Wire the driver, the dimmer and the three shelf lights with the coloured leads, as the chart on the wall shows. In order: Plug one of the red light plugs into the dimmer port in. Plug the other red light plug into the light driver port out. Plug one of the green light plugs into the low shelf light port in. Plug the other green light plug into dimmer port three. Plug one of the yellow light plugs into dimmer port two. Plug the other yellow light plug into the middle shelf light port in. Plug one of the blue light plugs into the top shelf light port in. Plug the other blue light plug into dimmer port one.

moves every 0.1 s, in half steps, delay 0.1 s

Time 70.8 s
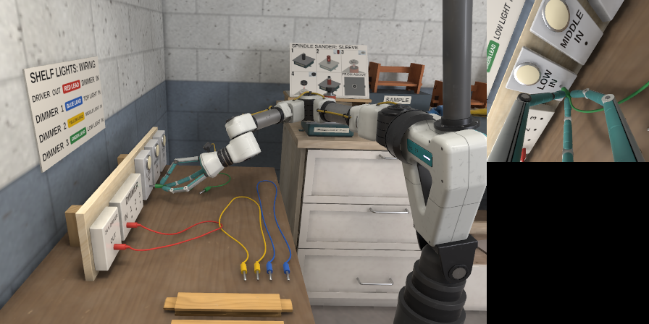C520 R441619514412547499547588501008t500487699i511507700m495504700e567563576

R474494499t500507498i490494497m509493496
R473496500i490494496
R474494502
R471494502i491493497
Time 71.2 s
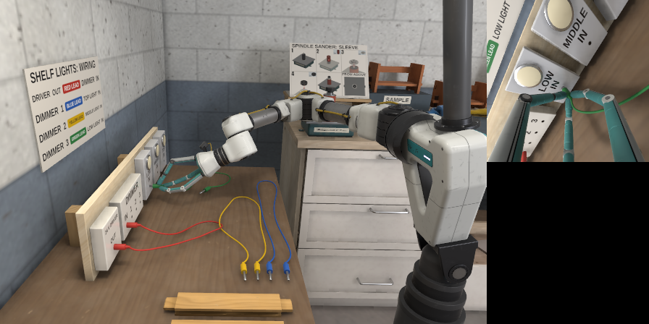C520 R438619513412548499548588501007t500491699i510508699m496506699e564562574

R471496502t500503499
Rm509491496
R488496501
R497496502
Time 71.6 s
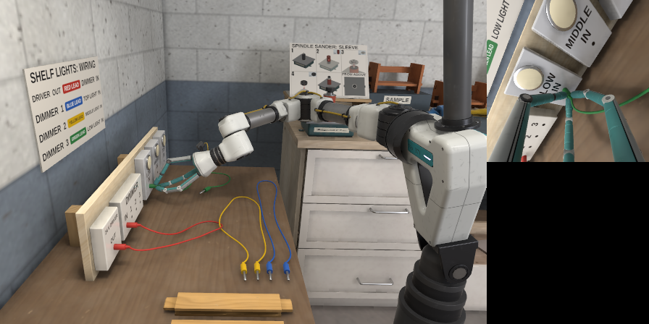C520 R436619513412548499548588501007t500491698i510508699m496506699e563562574

R501496502
R506496501
R507496502
hold
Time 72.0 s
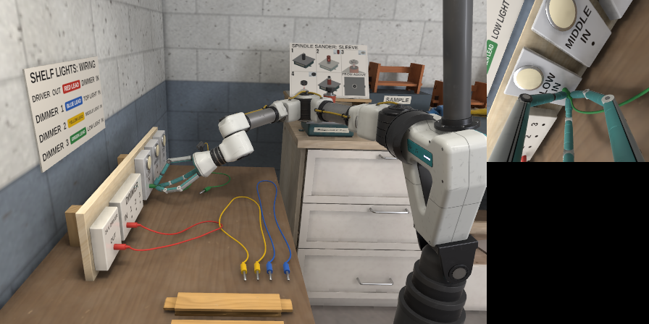C520 R436619513412547499547588501006t500490699i510507700m495505699e563563574

Rt500506498i490493496m511492496
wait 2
Rt500505498i491494496m510493496
Rt500499500i498498498m501498498
Rt500493500i505502499m492504499
Rt500491501i507504500m489506500
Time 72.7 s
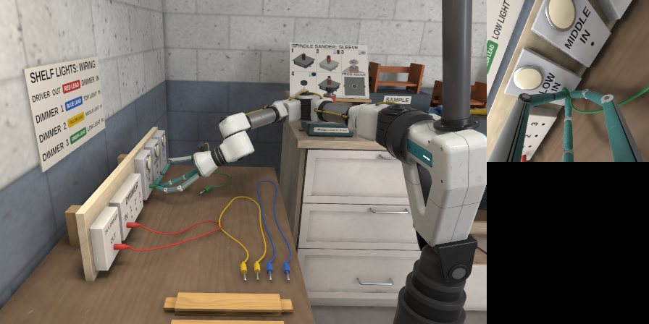C520 R436619513412547499547588501006t500490699i510506700m495504700e564563574

Rt500492501i508504501m489506500
Ri504502501m494503501
Rt500499500
Rm500499500
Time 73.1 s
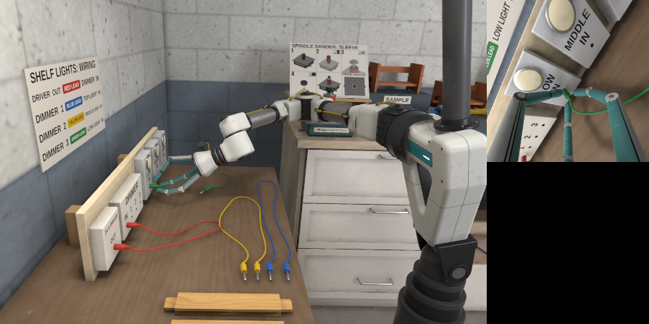C520 R436618514412547500547588501027t500481700i517510700m483510699e564563574

R505492496499500498500m501499500
R510484497499500496500
R522468499500498490500
R534452502501496484500
R547444512502490479500
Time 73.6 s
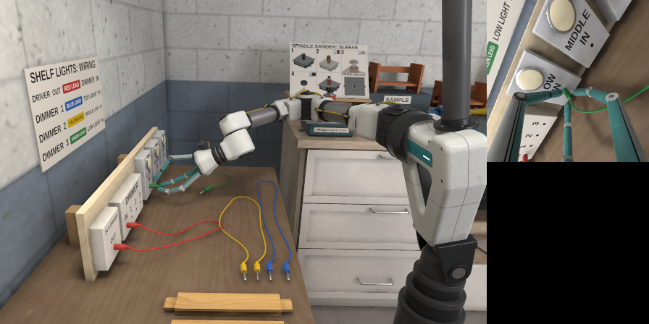C520 R437617514413549499549587501026t500481699i517510700m483509700e564562575

R562446526502480476500
R569456538503468478500
R569468548501458482500
R564480552502454486500
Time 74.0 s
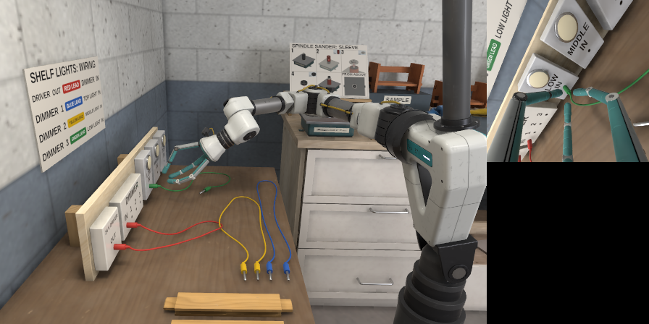C520 R447610517420560491559580508026t500481699i517510700m483509700e576557580

R559488556501452492500
R555492556501452494500
R553496558502452496500
R553498558500450497500
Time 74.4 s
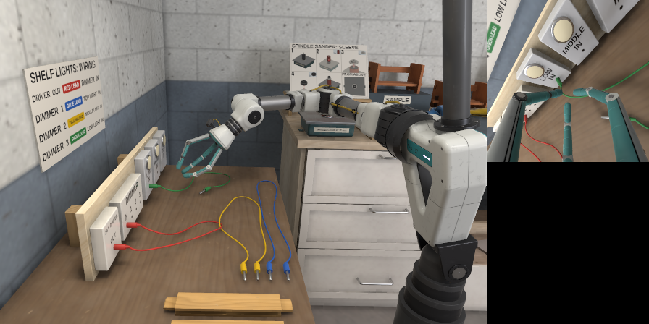C520 R456609524427564476561577521026t500481699i517510700m483509700e587558584

R552498556500450497500
R555498556500450497500
R554500555500450500500
R555504554500450500500
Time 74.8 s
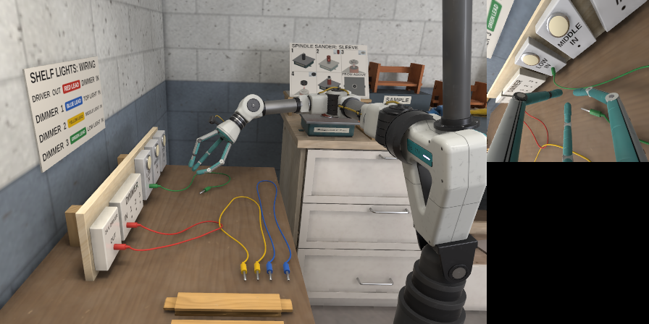C520 R465610533439566457554575538026t500481699i517510700m483509700e598560586

R555514554500450500500
R551522552500452500500
R546534545500458500500
R539538536500466500500
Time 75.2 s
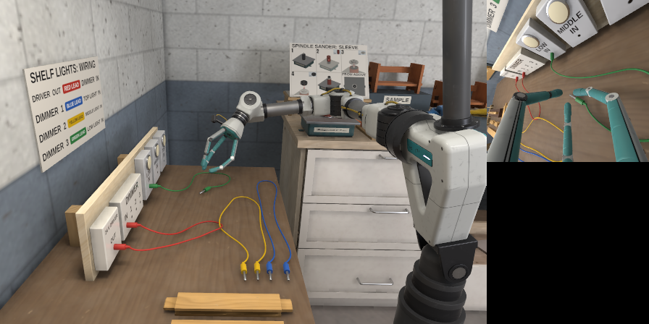C520 R474612540452566443543575551026t500481699i517510700m483509700e599561586

R529538526503474500500
R520532517503482500500
R513522510503488500500
R509514506
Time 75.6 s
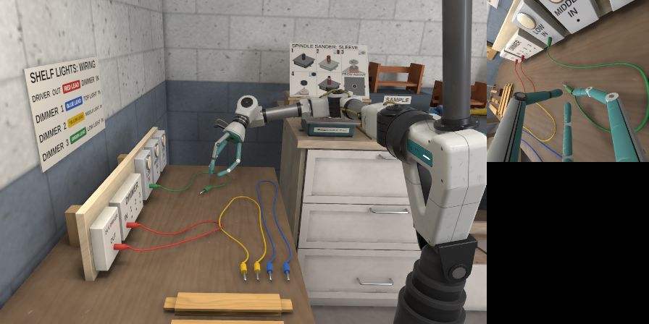C520 R479618544460567437535574557026t500481699i517510700m483509700e598562586

R507506502500496500500
hold
hold
hold
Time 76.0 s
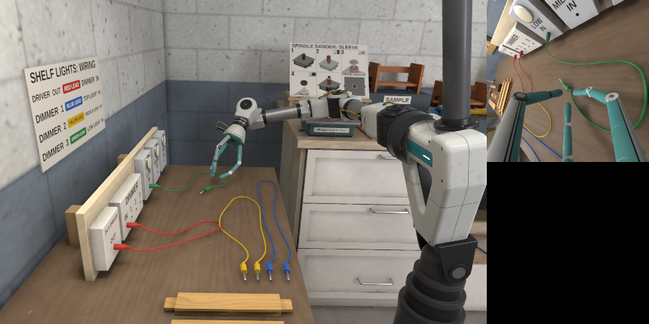C520 R480620545462567436534574558026t500481699i517510700m483509700e598562586

hold
R498498491
R494502485
R487508472502498499500
R481512464
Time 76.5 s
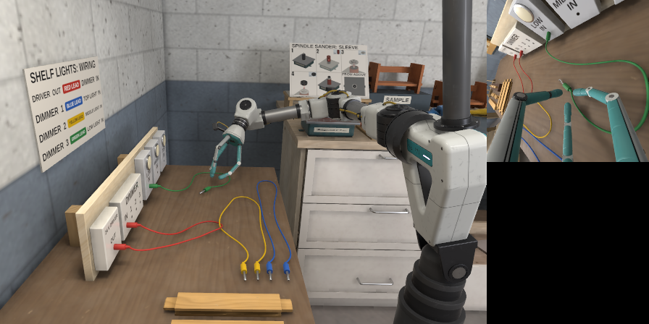C520 R479621543462567436534574558026t500481699i517510700m483509700e597562586

R476520455
R475526454e460504493
R479528458
R484526469
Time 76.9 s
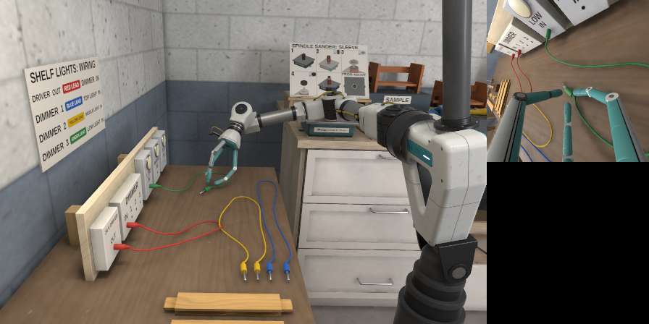C520 R475625537463567436534574558026t500481699i517510700m483509700e592563585

R493522480
R496516488
R500510493
R501504494
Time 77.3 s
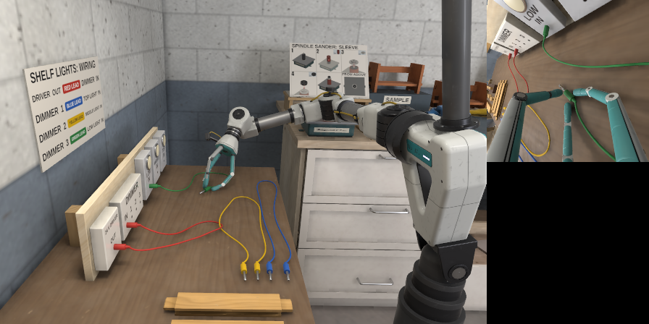C520 R474628535463567436534574558026t500481699i517509700m483509700e591563585

hold
R500502497i500501500m500501500
Ri500502500
Rm499502500
Rm499503500
Ri500503501
Rt500503500i498501501m502501501
R503500498t500505500i496499501m504500501
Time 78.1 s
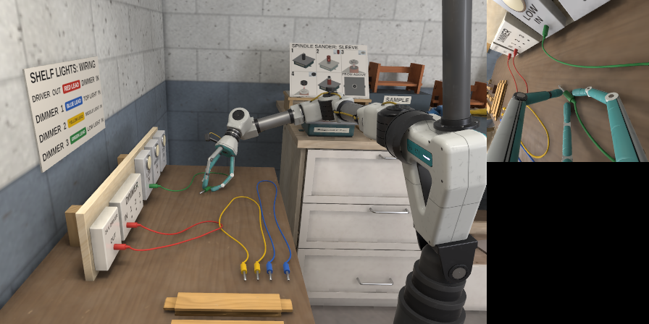C520 R474628535463567436534574558025t500481699i516508699m483508699e590564585

hold
Rt500501500i499501500m501501500
Rt500505499i494498498m506498498
Rt500506498i492497497m508497497
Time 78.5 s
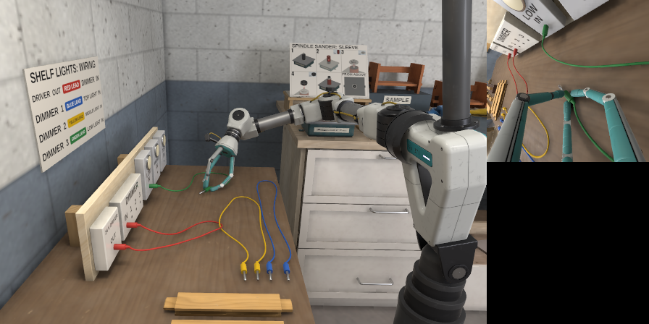C520 R474628535463567436534574558017t500485699i513506700m486506699e590564585

Rm507497498
hold
Rm507498498
Rt500501500
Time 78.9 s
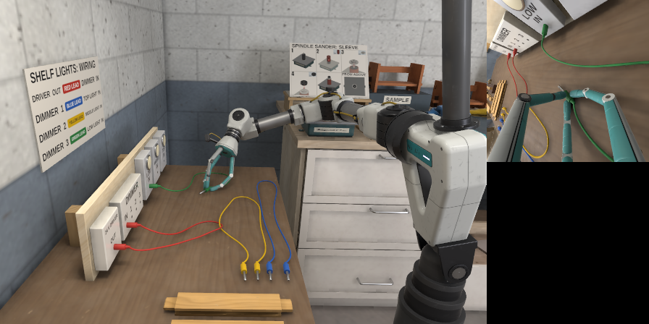C520 R474629535463567436534574558011t500490698i511505699m488505699e590564585

hold
Ri493498498
hold
hold
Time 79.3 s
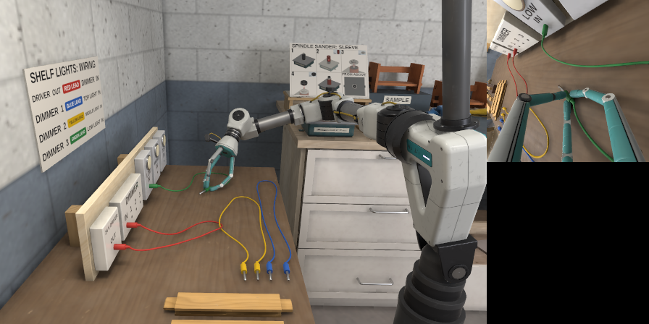C520 R474629535463567436534574558011t500490698i511505699m488505699e590564585

R502492499
R502488499m507499498
R502482499
R502472496
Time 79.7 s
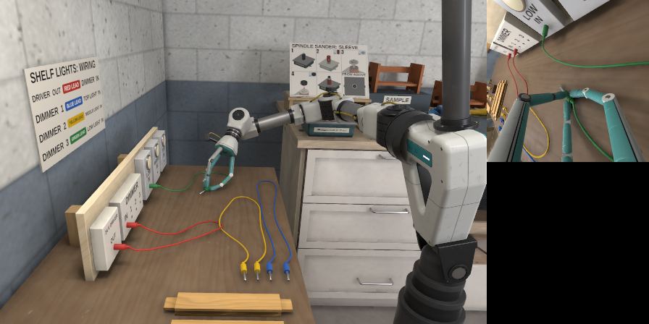C520 R474628535463567436534574558011t500490698i511505699m488505699e590564585

R502462496
R502454496
R502450499
R502458499i493499498
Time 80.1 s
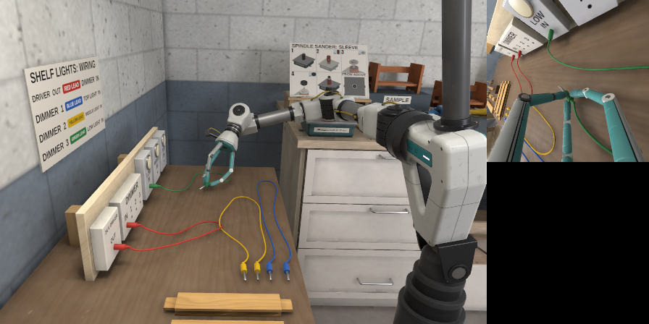C520 R474623535463567436534574558011t500490698i511505699m488505699e591563585

R502466499
R503480498500498500500
R503488498
hold
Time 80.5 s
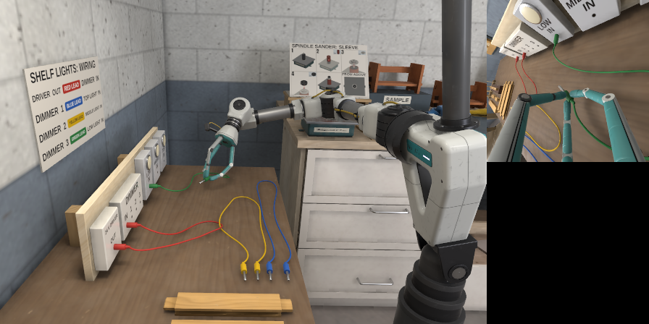C520 R474618535463567436534574558011t500490698i511505699m488505699e591562585

hold
hold
R500488490500506500500
R497480480500510500500
R494470465500520500500
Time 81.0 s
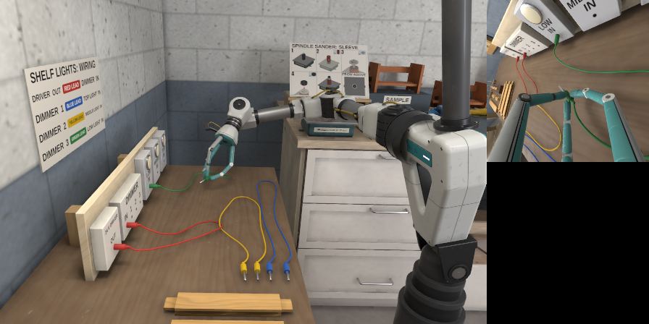C520 R474618534463567436534574558011t500490698i511505699m488505699e591562585

R490464450500526500500
R487464432500536500500
R483468420501544502500i492499498
R481478412501548502500
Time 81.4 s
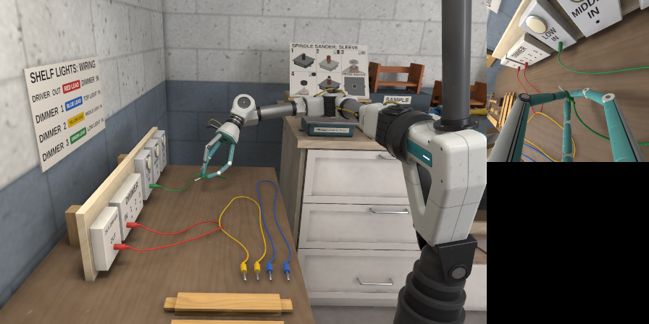C520 R471613526452568444544574551011t500490698i511505699m488505699e593561586

R480486407500550503500
R479492406498552501500m508499498
R479494403498552501500e446478485
R477494402498552501500i494498498m506498498
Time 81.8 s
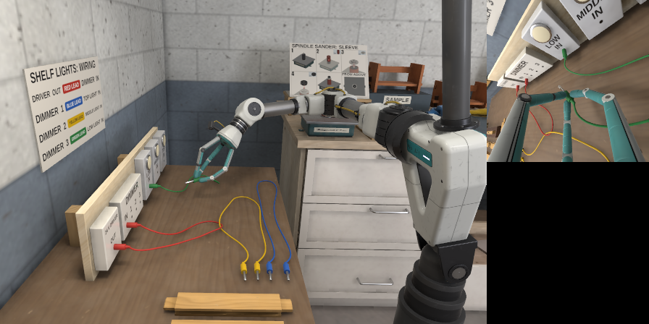C520 R466612513439568459556574538011t500490698i511505699m488506699e589559585

R475494404500552503500
R475494406501552502500
R473494408501554502500
R470494407500554503500
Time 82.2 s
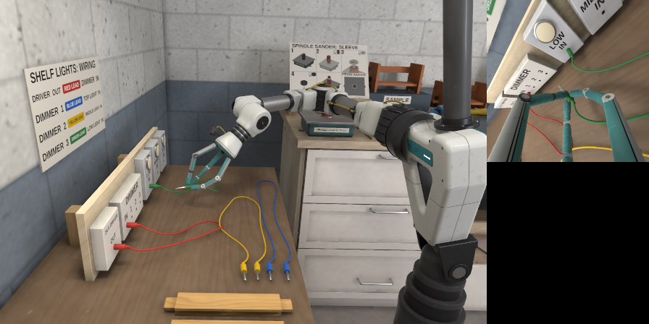C520 R462612501431568474563574525011t500490698i511505699m488505699e580556582

R469496408500554503500e363472421
R465506416500548503500e368478414
R461514429498540501500
R461524452498528501500
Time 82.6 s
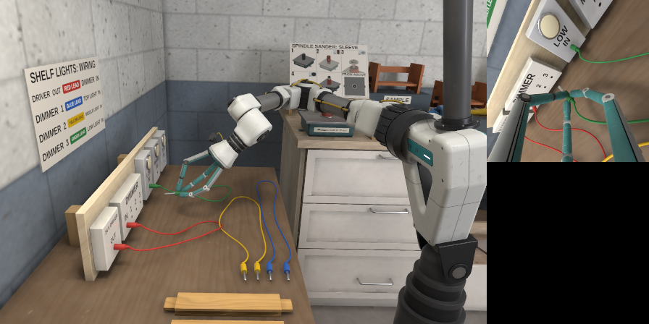C520 R456613488426567494567574506010t500490698i511505699m488505699e555551568

R467528472
R476522488501508502500
R486516495
R493508498
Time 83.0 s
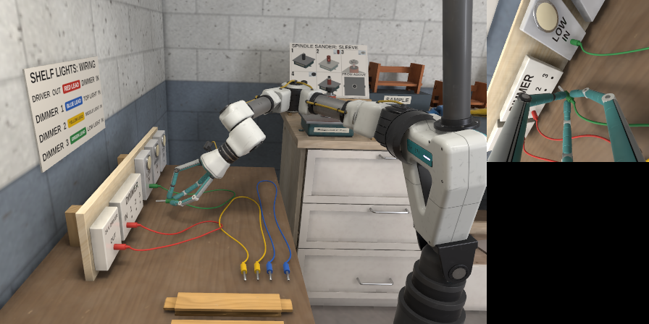C520 R452617485426567499567574501010t500490698i511505699m488505699e548552563

hold
hold
R500498497
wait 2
R496498498
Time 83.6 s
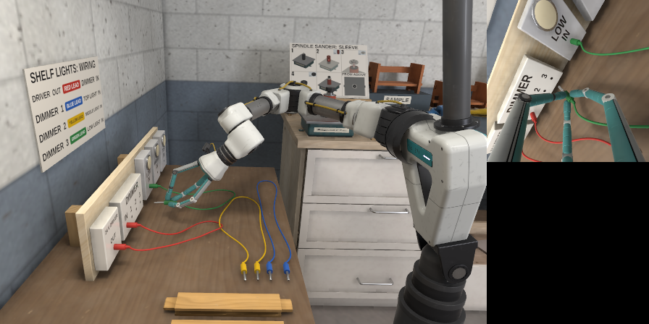C520 R451618485426567500567574501010t500490698i511505699m488505699e547552562

R486498498498502501500
R473498498500502503500
R463496498500504503500
R463496498
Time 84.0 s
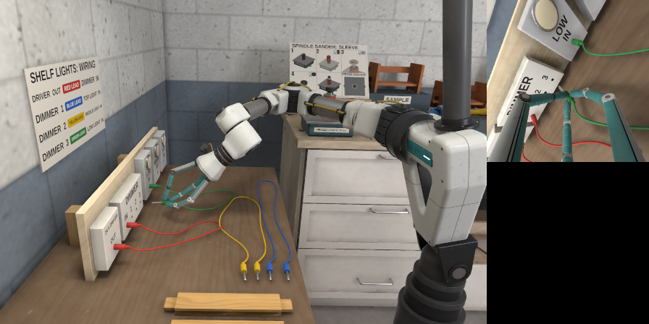C520 R447618485425566500566575500010t500490698i511505699m488505699e546553561

R466496498
R473496498
R479496498
R482496499e495498496
